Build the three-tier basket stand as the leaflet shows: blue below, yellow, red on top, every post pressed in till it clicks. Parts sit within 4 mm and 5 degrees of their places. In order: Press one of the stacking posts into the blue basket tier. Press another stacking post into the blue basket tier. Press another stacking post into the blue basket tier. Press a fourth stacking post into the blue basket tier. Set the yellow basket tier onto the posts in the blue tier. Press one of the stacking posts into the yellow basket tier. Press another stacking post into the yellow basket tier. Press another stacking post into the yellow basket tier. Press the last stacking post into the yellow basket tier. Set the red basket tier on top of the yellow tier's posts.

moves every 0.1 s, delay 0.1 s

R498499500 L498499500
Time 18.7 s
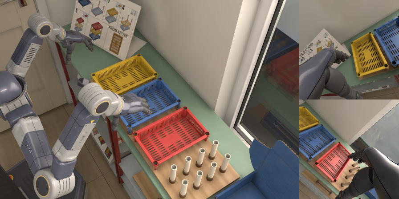C552 R482717401500600500573500569096t515488623i521606624m504606625r487607622l472604602e429725348 L428732491500600500427500431096t515512623i521394624m504394625r487393622l472396602e367734437

R498497500 L498497500
R498491500e500492500 L499491500e500492500
R499483500e500484500 L499483500e500483500
R498476500e501478500 L498476500e501478500
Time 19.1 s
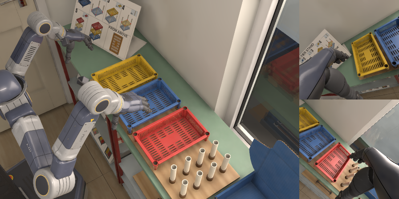C552 R483713401500600500573500569096t515488623i521606624m504606625r487607622l472604602e429721348 L428728491500600500427500431096t515512623i521394624m504394625r487393622l472396602e367730437

R498475500e502477500 L498476500e502478500
R498478500e501480500 L498478500e501480500
R499481500e500482501 L498481500e500481500
R499480500e500482500 L499481500e499481500
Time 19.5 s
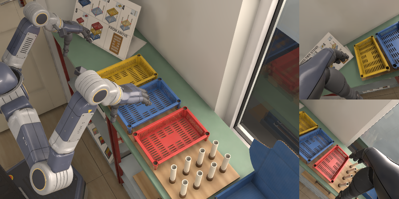C552 R483704401500600500573500569096t515488623i521606624m504606625r487607622l472604602e430712348 L428719491500600500427500431096t515512623i521394624m504394625r487393622l472396602e367721437

R498479500e500480500 L499480500e500480500
R498480500e499481500 L498480500e500481500
R498482500e499483500 L498482501e499482500
R498488500e498488500 L498488501e497487500
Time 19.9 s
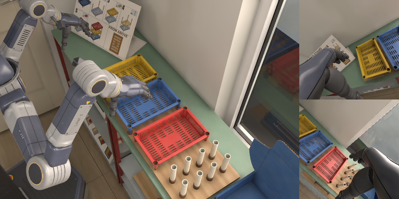C552 R483695401500600500573500569096t515488623i521606624m504606625r487607622l472604602e430703348 L428710491500600500427500431096t515512623i521394624m504394625r487393622l472396602e367712437

R498495500
hold
hold
hold
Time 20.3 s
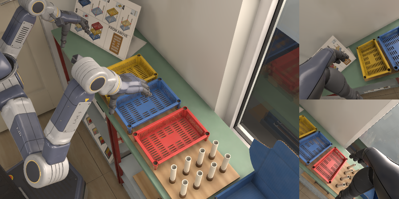C552 R483695401500600500573500569096t515488623i521606624m504606625r487607622l472604602e429702348 L428710491500600500427500431096t515512623i521394624m504394625r487393622l472396602e367711437

hold
B500499499
B502493497
B505482493
B508471488
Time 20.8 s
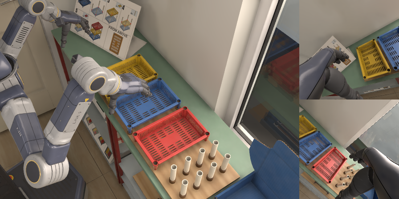C552 R483694399500600500573500568096t515488623i521606624m504606625r487607622l472604602e431702346 L429709490500600500427500432096t515512623i521394624m504394625r487393622l472396602e370711435

L504500496 B510462484
B512455481
B513450479
B514449478
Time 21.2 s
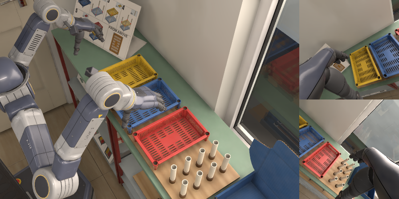C552 R498695382500600500577500564096t515488623i521606624m504606625r487607622l472604602e443702330 L449709475500600500424500436096t515512623i521394624m504394625r487393622l472396602e387711423

B513450478
B512452479
B511457482
B510465485
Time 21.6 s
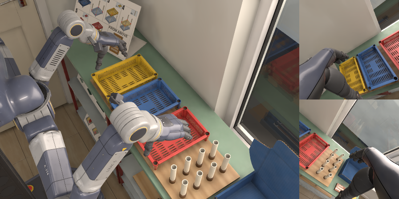C552 R513694359500600500581500559096t515488623i521606624m504606625r487607622l472604602e454702312 L470709455500600500420500441096t515512623i521394624m504394625r487393622l472396602e404711408

B507475489
B504485493
hold
R495497503
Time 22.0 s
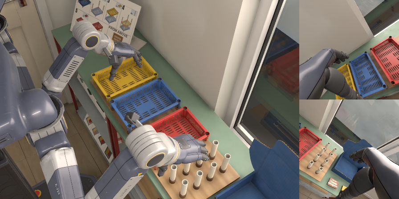C552 R520695348499600500582500557096t515488623i521606624m504606625r487607622l472604602e458702305 L480709446500600500418500443096t515512623i521394624m504394625r487393622l472396602e410711402

hold
hold
hold
hold
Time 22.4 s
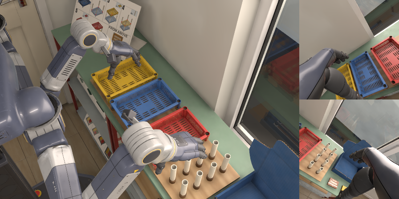C552 R518694350500600500582500557096t515488623i521606624m504606625r487607622l472604602e458702306 L478709447500600500418500443096t515512623i521394624m504394625r487393622l472396602e410711403

hold
hold
hold
hold
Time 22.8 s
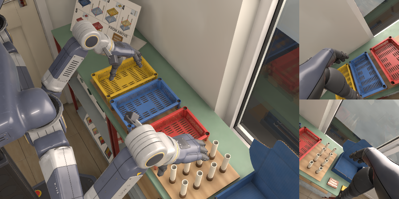C552 R519694349500600500582500557096t515488623i521606624m504606625r487607622l472604602e458702306 L479709446500600500418500443096t515512623i521394624m504394625r487393622l472396602e410711402

hold
L501499500500500499500
L503496502500501498500
L505494505500502497500e506502506
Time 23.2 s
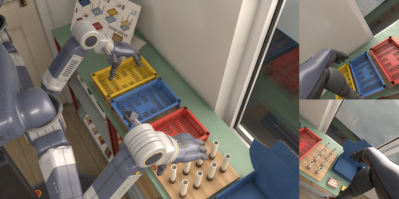C552 R519694349500600500582500557096t515488623i521606624m504606625r487607622l472604602e458702306 L479709446501600500418501443096t515512623i521394624m504394625r487393622l472396602e410711403

L508491507501502495500e508504509
L511489508501502493500e510505511
L513487509501503492500e512505513
L515484510502504491500e513505516
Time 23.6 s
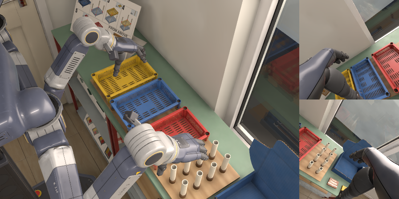C552 R519694349500600500582500557096t515488623i521606624m504606625r487607622l472604602e458702306 L484705449509600501416508446096t515512623i521394624m504394625r487393622l472396602e415713408

L517481511503505490500e514505518
L518479513503506489500e516506522
L519477514504507488500e516508525
L519476514505508487500e516508528
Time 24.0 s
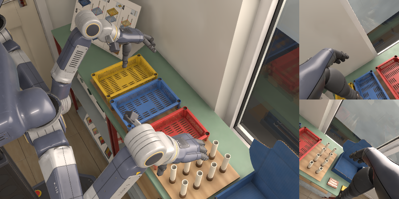C552 R519694349500600500582500557096t515488623i521606624m504606625r487607622l472604602e458702306 L493696455524597504414523454096t515512623i521394624m504394625r487393622l472396602e422715417

L519476513505508487500e515509531
L518476512506509487500e514510535
L517477511507510487500e512510538
L515479510508512488500e511510540
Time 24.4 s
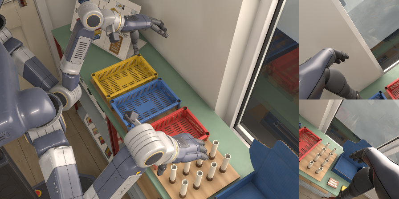C552 R519694349500600500582500557096t515488623i521606624m504606625r487607622l472604602e458702306 L503686460542590509415543468096t515512623i521394624m504394625r487393622l472396602e428719432

L513482509509513490500e508510543
L511486507509513491500e505510545
L510491505508513492500e501510547
L508496502506514493500e498510548
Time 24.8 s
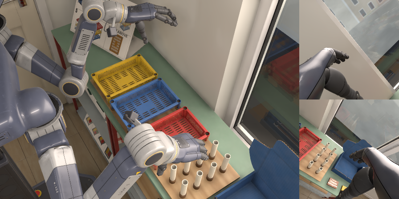C552 R519694349500600500582500557096t515488623i521606624m504606625r487607622l472604602e458702306 L510679463557582511419558491096t515512623i521394624m504394625r487393622l472396602e431723452

L506499499504514495500e495507549
L503501499501513497500e493504550
L498501506497511498500e490502550
L490500516494509498500e486501549
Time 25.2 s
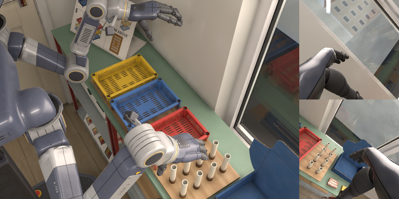C552 R519694349500600500582500557096t515488623i521606624m504606625r487607622l472604602e458702306 L513678463563578503423563510096t515512623i521394624m504394625r487393622l472396602e428725473

L483498523493508498500e482501547
L479497527496507499500e479499546
L478500529500505500500e477495545
L478502531505503502500e474492545
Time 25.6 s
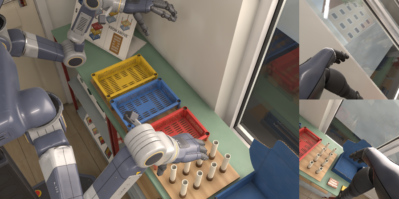C552 R519694349500600500582500557096t515488623i521606624m504606625r487607622l472604602e458702306 L507678473564576492425564514096t515512623i521394624m504394625r487393622l472396602e419724494

L477507533508502504500e472489543
L476511534509501506500e469488541
L474515534509500508500e465487538
L472518534508500509500e462486534
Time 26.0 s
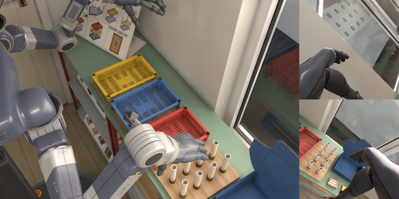C552 R519694349500600500582500557096t515488623i521606624m504606625r487607622l472604602e458702305 L497683488558581500421557523096t515512623i521394624m504394625r487393622l472396602e405719512

L471522533507500510500e460487530
L469524532505499511500e459488526
L467525531504499511500e457487522
L466526529503499512500e456486519
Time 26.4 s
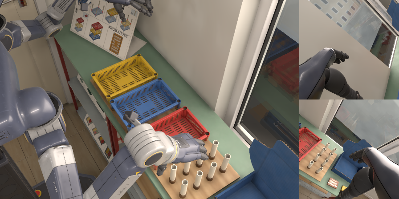C552 R519694349500600500582500557096t515488623i521606624m504606625r487607622l472604602e458702305 L484693502545589509413542527096t515512623i521394624m504394625r487393622l472396602e386714523

L464526528502498512500e458488514
L463526526500498512500e459489510
L464525523499498511500e460489507
L464524520498497510500e461489504
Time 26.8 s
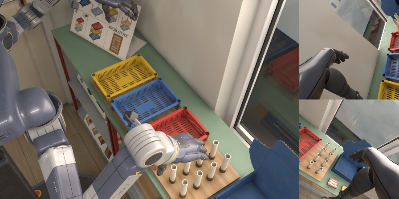C552 R519694349500600500582500557096t515488623i521606624m504606625r487607622l472604602e458702305 L468705514528595511407525526096t515512623i521394624m504394625r487393622l472396602e367710528

L464522517497497510500e464489501
L465520515497498510500e467491499
L468519512497498509500e470491498
L470517510496497508500e473492497
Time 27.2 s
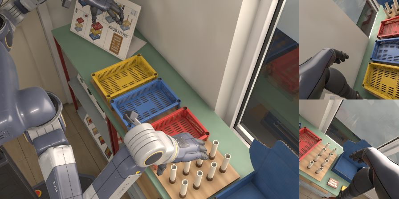C552 R519694349500600500582500557096t515488623i521606624m504606625r487607622l472604602e458702306 L453715522514599508403512521096t515512623i521394624m504394625r487393622l472396602e352706528

L472514508496497507500e476493496
L475512506497498506500e479493496
L478511505497498505500e482494496
L482509504497498504500e484497496
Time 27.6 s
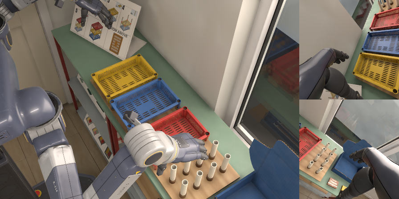C552 R519694349500600500582500557096t515488623i521606624m504606625r487607622l472604602e458702306 L441722525504600503402503517096t515512623i521394624m504394625r487393622l472396602e342703526

L486506502498498503500e489496497
L490504501498499502500e493497498
L494502501e496498499
L497500500
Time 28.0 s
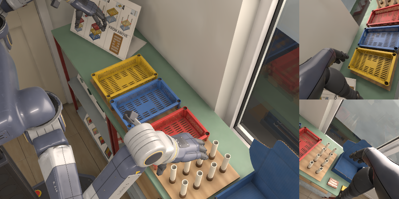C552 R519694349500600500582500557096t515488623i521606624m504606625r487607622l472604602e458702306 L436724526500600500401500515096t515512623i521394624m504394625r487393622l472396602e339702525

hold
hold
hold
L499500500
hold
L498500500
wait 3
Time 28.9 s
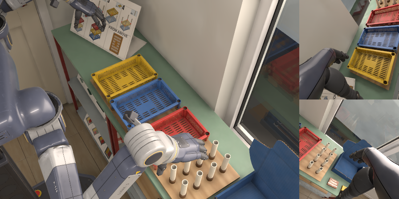C552 R519694349500600500582500557096t515488623i521606624m504606625r487607622l472604602e458702306 L435724526500600500401500515096t515512623i521394624m504394625r487393622l472396602e338702525

hold
Ri501500500m501500500r500484501l500495502
Ri502500500r500456492l502471507
Rm502500500r502437465l506442492
Ri502500500r503451448l507441464
Rr502477456l505465455
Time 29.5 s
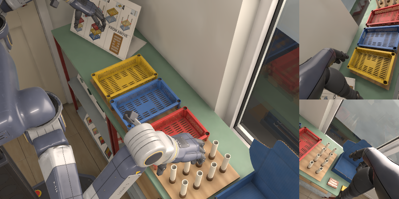C552 R519694349500600500582500557096t515488623i523605624m505606625r488550602l475559604e458702306 L435724526500600500401500515096t515512623i521394624m504394625r487393622l472396602e338702525

Rr501496479l501492465
Rl500500488
Rr500500498l501500498
Rr500501496l501500497
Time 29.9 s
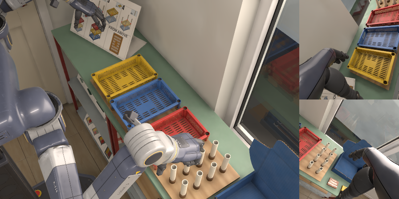C552 R519694349500600500582500557096t515488623i524605624m506606625r490539570l479538562e458702306 L435724526500600500401500515096t515512623i521394624m504394625r487393622l472396602e338702525

Rr500500498l501500498 Li501500500r500516501l500505502
Rr500500498l500500498 Li502500500m501500500r500544493l502529507
Rr500500499l500500499 Lm502500500r502563465l506558492
Rr500501499 Li502500500r503549448l507559464
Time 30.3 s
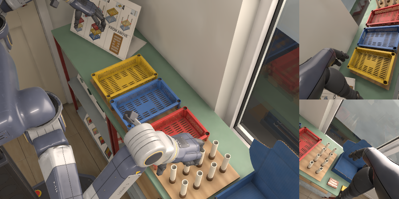C552 R519694349500600500582500557096t515488623i524605624m506606625r490539567l479539560e458702306 L435724526500600500401500515096t515512623i522395624m504394625r487424620l473413608e338702525

Lr502521456l505535455
Lr501504480l501508465
Ll500500488
R499500500t500502501i500496501m500498500 Lr500500498l500500495
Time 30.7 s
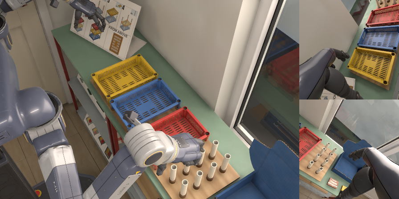C552 R519694349500600500582500557096t515488623i524605624m506606625r490540566l479539560e458702306 L435724526500600500401500515096t515512623i524395624m506394625r490460571l478461563e338702525

R499505504t500510501i500486501m500489500 Lr500500495
R500512510500499500500t500511501i500486501m500488500 Lr500500498l501500498
R501521518500497500500t500513501i500489500m500488500 Lr500500498l501499499
R502530524500496500500t500512500i500490500m500488500 Lr500500499
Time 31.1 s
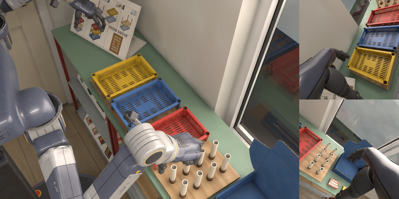C552 R519698352500600500582500558081t515498624i524592626m506596625r490540566l479539560e459706307 L435724526500600500401500515096t515512623i524395624m506394625r490460567l479462560e338702525

R502535528500496500500t500513500i500489500m500488500
R502537530500496500500t500512500i500489500m500488500e500524511
R502537531500496499500t500512500i500489500m500488500e499524512
R502537530501496499500t500510500i500495500m500493500e499524514
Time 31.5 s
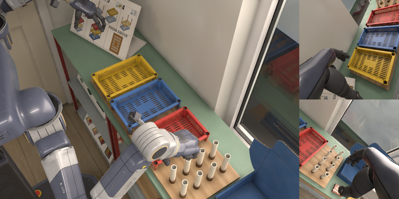C552 R521714365499600500578501563053t515512625i524579626m506582625r490540566l479539560e459717312 L435724526500600500401500515096t515512623i524395624m506394625r490460567l479461560e338702525

R502539528501496500500t500502500i500496500m500495500e497525514
R501541525500496500500t500502500m500497500e494525514
R501544520500496499500t500503499i500495499m500497499e490526515
R501545516500496499500t500501500i500499500m500498500e485527515
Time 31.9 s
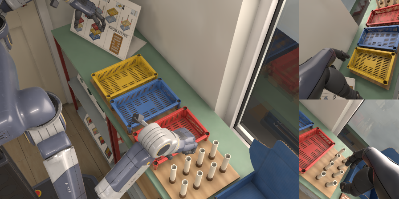C552 R522732377499600500574501568041t515518625i524574626m506574625r490540566l479539560e456728318 L435724526500600500401500515096t515512623i524395624m506394625r490460566l479461560e338702524

R500546511500496499500t500505499i500497499m500497499e482526515
R500547508500496500500t500500501i500502500m500500501e480524515
R500547506500496500500e481521514
R500544506500496499500t500499500e482518513
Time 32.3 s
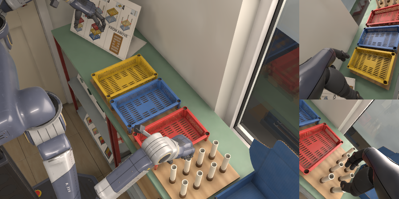C552 R522753382499600500569501572036t515521624i524572625m506573625r490540566l479539560e448738325 L435724526500600500401500515096t515512623i524395624m506394625r490460566l479461560e338702524

R499535505500497499500
R499525503500498500500 L499499499
R499513501500499500500
R499504500
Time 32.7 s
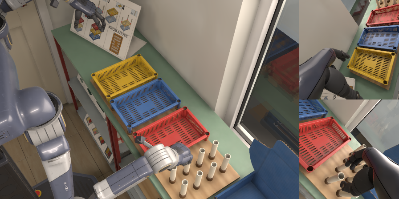C552 R522767384500600500566501575038t515521624i524573625m506573626r490540566l479539560e444743329 L435724526500600500401500515096t515512623i524395624m506394625r490460566l479461560e338702524

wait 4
R499499499
hold
R499499498
hold
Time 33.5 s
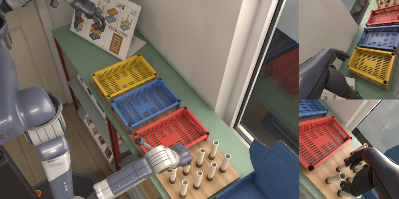C552 R522767384500600500566500575038t515521624i524573625m506573626r490540566l479539560e444743329 L435724526500600500401500515096t515512623i524395624m506394625r490460566l479461560e338702524

hold
R499505500t500502500i500498500m500496499
R499512500t500504500i500496500m500494499
R499519500t500504500i500496500
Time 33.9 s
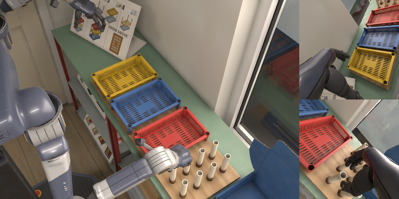C552 R522769384500600500566500575034t515522624i524572625m506570625r490540566l479539560e442744330 L435724526500600500401500515096t515512623i524395624m506394625r490460566l479461560e338702524

R498523499t500504500i500496500m500495500
R498521499t500503500i500496500m500496500
R499515500t500503500i500496500m500496500
R499508500t500503500i500496500m500496500
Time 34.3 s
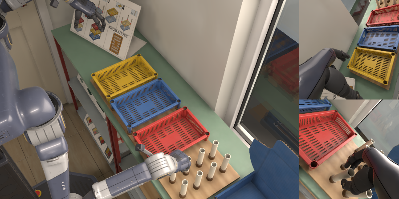C552 R522778384500600500566500575024t515526624i524567625m506565625r490540566l479539560e439747333 L435724526500600500401500515096t515512623i524395624m506394625r490460566l479461560e338702524

Rt500504500i500496500m500496500
Ri500496500m500496500
R499497499t499504500i500496500m500496500
R499489499t499499500i500496500m500501500
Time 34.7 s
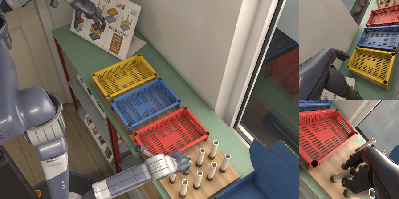C552 R522779384500600500566500575018t516529624i524562625m506561626r490540566l479539560e438747333 L435724526500600500401500515096t515512623i524395624m506394625r490460566l479461560e338702524

R499478500i500495500e510492491
R499464502i500495500e517487486
R499455507t501506499i499499499m500497499
R498460523t502513497i499498498m500494498r500500497l500501498
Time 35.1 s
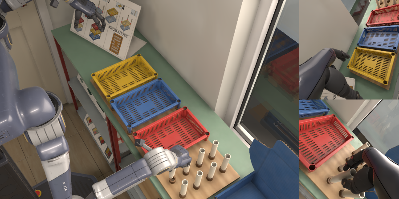C552 R522764386500600500566500575018t515527624i524559626m506562625r490540566l479539560e445742328 L435724526500600500401500515096t515512623i524395624m506394625r490460566l479461560e338702524

R496472539t502514497m500494498l501500497
R495485549t501513496i499495498m500494498r500500497l501500497
R495494553t501514496i499493498m500493497r500500497l501500497e531496516
R495499554t501515496i499492498m500492497r500500497e531496520
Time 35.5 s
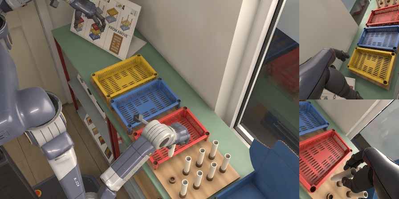C552 R520757406500600499566501575014t516531624i524560625m506561625r490540562l479539556e459739333 L435724526500600500401500515096t515512623i524395624m506394625r490460566l479461560e338702524

R495500554t501515495r500500497l500500498e530496524
R495500553r500500497l500500498e530495528
R495499553t501518494i498491497m499491496l500500498e530493530
R494499554t501520493i498490496m499489495r500501497l500501498e529492534
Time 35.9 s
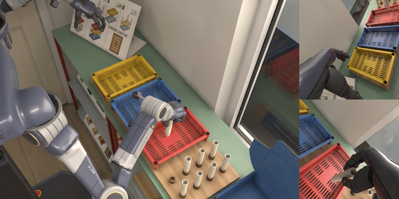C552 R519757430500600499566501575014t516531624i524560625m506561625r490540559l479539554e473736345 L435724526500600500401500515096t515512623i524395624m506394625r490460566l479461560e338702524

R494499554501501500500t501521493i498489496l500501498e526491537
R495500553t502521493e524490539
R495500553r499501499l500501499e521488541
R495500553
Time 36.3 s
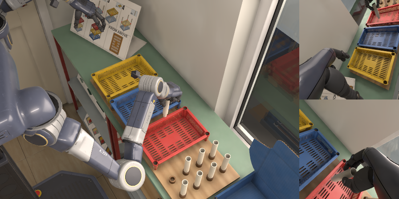C552 R517757454499600500567501574013t515531624i524559625m506560625r490541557l479541552e484732362 L435724526500600500401500515096t515512623i524395624m506394625r490460566l479461560e338702524

R495499553
R495500553r500502499l500501499
R495500553
R496500553e504481548
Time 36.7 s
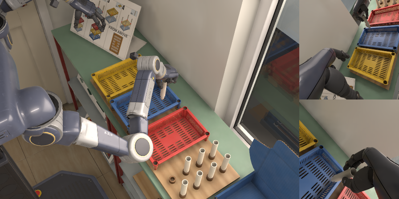C552 R515757478499600499567501574013t515531624i524559625m506560625r490543556l478542551e488726382 L435724526500600500401500515096t515512623i524395624m506394625r490460566l479461560e338702524

R496499553e501478549
R496499552
R496500550501501499500
R497505539
